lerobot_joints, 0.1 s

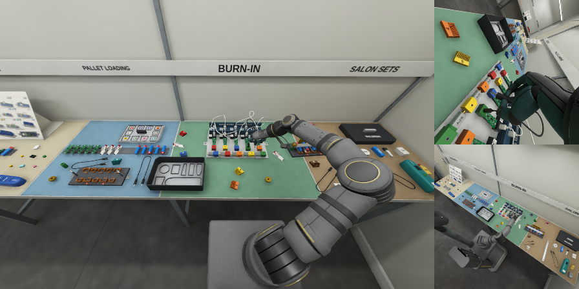R joints 65 54 67 91 -8 49 -102, 542 -42 134, 34 1 -94, 9 100 4, 2, tips 15 28 90, 15 47 91, 6 38 52. Torso joints 547. Base. Head 0 48. Camera 18 158 698, 67 0 -74, 0 -100 0
{"j1.pos": 65.0, "j2.pos": 54.2, "j3.pos": 67.3, "j4.pos": 90.8, "j5.pos": -8.4, "j6.pos": 49.5, "j7.pos": -102.4, "grip.pos": 3, "thumb_x.pos": 15.0, "thumb_y.pos": 27.9, "thumb_z.pos": 89.8, "index_x.pos": 15.5, "index_y.pos": 47.2, "index_z.pos": 91.3, "middle_x.pos": 5.7, "middle_y.pos": 38.1, "middle_z.pos": 52.4, "t1.pos": 547.1, "forward.pos": 0.0, "left.pos": 0.0, "turn_left.pos": 0.0, "pan.pos": 0.0, "tilt.pos": 48.1}

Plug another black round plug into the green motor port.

{"j1.pos": 67.7, "j2.pos": 59.7, "j3.pos": 67.9, "j4.pos": 86.9, "j5.pos": -11.7, "j6.pos": 48.6, "j7.pos": -113.7, "grip.pos": 0, "thumb_x.pos": 15.8, "thumb_y.pos": 33.0, "thumb_z.pos": 87.6, "index_x.pos": 16.5, "index_y.pos": 42.1, "index_z.pos": 89.0, "middle_x.pos": 5.7, "middle_y.pos": 38.1, "middle_z.pos": 52.3, "t1.pos": 547.1, "forward.pos": 0.0, "left.pos": -0.1, "turn_left.pos": 0.0, "pan.pos": 0.0, "tilt.pos": 48.1}
